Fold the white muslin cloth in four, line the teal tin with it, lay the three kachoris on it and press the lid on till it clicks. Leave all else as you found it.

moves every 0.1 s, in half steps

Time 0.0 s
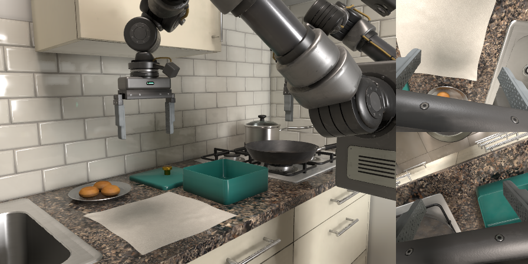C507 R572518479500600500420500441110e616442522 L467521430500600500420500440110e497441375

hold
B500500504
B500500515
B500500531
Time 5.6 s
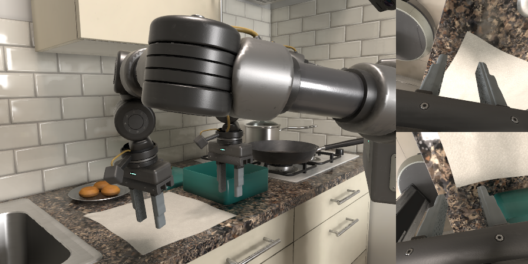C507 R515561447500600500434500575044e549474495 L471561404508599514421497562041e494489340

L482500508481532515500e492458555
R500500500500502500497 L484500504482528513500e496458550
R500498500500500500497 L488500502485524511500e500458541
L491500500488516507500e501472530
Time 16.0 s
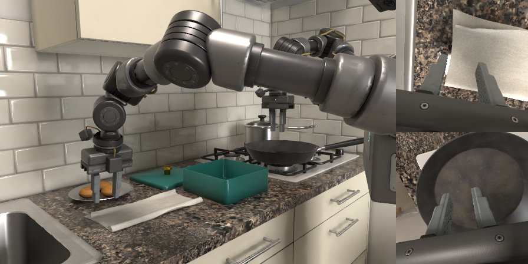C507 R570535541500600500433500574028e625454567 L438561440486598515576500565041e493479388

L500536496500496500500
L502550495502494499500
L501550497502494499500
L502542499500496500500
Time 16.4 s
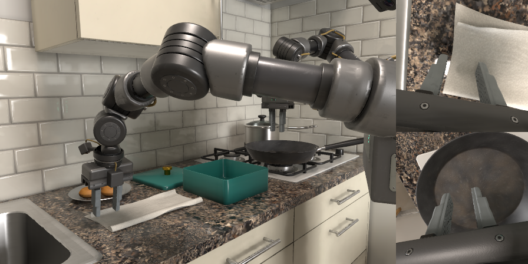C507 R570535541500600500433500574028e625454567 L438570440487598515573499568041e492484387

L500534500
L500526500
L500524500500498500494
L500514500
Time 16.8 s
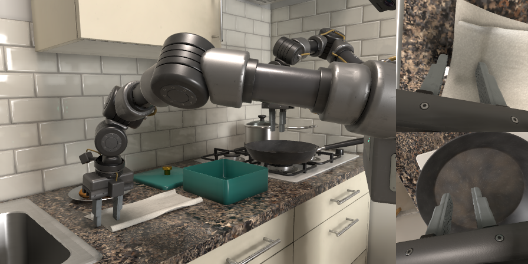C507 R570535541500600500433500574028e625454567 L438575440486598515573500569038e491488387

L500506500500500500486
hold
L499506498500500500490
L499506498500500500490
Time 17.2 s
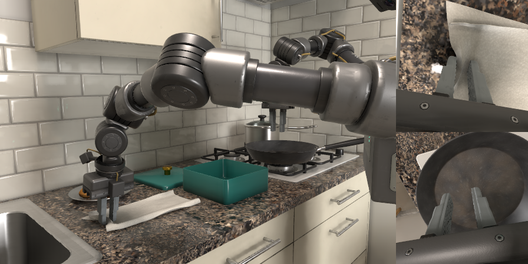C507 R570535541500600500433500574028e625454567 L439575440486598515573499569017e491488387

L499506498500500500491
L499506498498500501491
hold
L499506498500500500495
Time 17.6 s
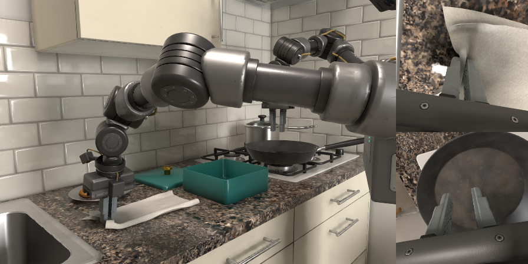C507 R570535541500600500433500574028e625454567 L439575440486598515573500569004e491488387

hold
hold
hold
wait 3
L513490511497500499500
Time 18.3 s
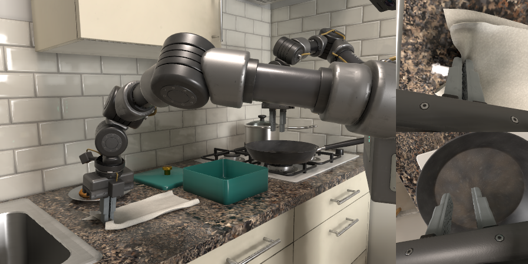C507 R570535541500600500433500574028e625454567 L438575440486598516573500569003e491488387

L527470524496500498500
L543448540495500496500
L552434547494500494500
L556430551494500494500
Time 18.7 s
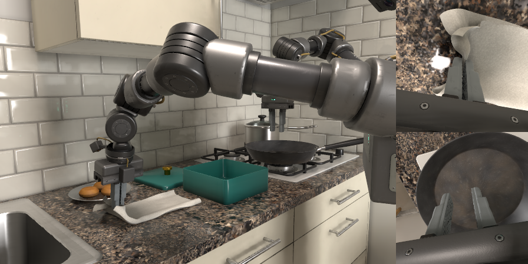C507 R570535541500600500433500574028e625454567 L445567446488598513573500569003e493482391

L559434552493500495500
L560450553492500493500
L565466558493500492500
L566492559493500492500
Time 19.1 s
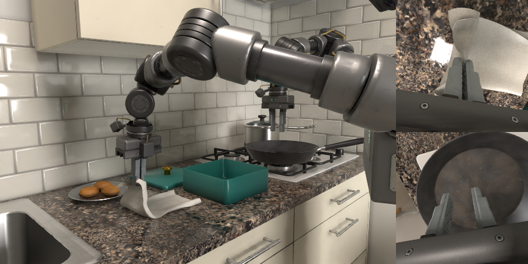C507 R570535541500600500433500574028e625454567 L457556457492599508572500569003e498475401

L566512559492502493500
L561532555492500493500
L557546553494500494500
L553554548494500494500
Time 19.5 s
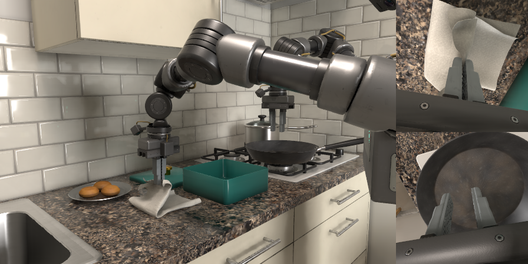C507 R570535541500600500433500574028e625454567 L470561468497600503573500569003e502478413

L552554547495500496500
L542546538495500496500
L534536531498500497525
L519520517499500498500
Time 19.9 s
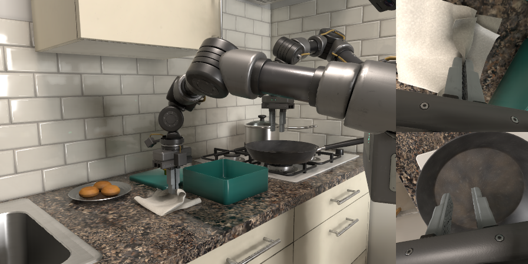C507 R570535541500600500433500574028e625454567 L478571477500600500573500569003e506485422

L508510507
L505504504
L508504507
L513504511
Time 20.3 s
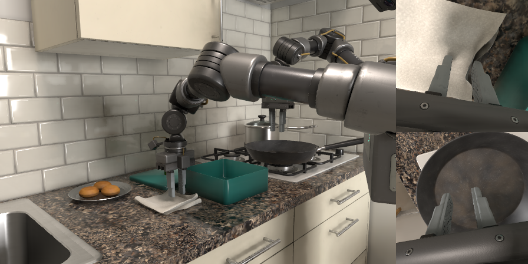C507 R570535541500600500433500574028e625454567 L480572478500600500573500569028e507486424

L517502513
L517494513
L513486511
L508488507
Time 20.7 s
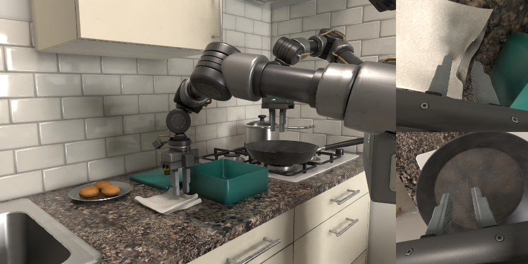C507 R570535541500600500433500574028e625454567 L483571481500600500573500569028e508486426

L504494502
hold
hold
L497482499
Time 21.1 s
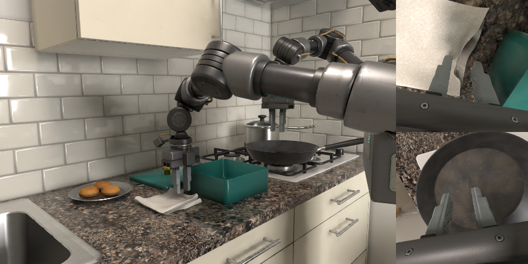C507 R570535541500600500433500574028e625454567 L484571481500600500573500569028e508485426

L493464495500500500503
L477454479
L458458459500500500507
L440472442
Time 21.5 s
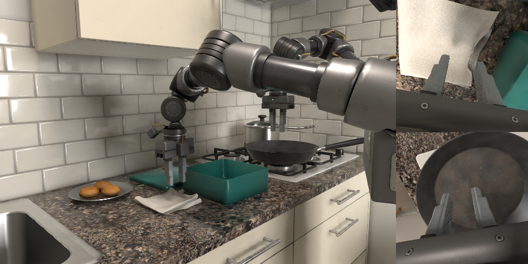C507 R570535541500600500433500574028e625454567 L478562476500600500573500569036e508480423

L431486435500500500504
L431492435
L440490442
L455490457
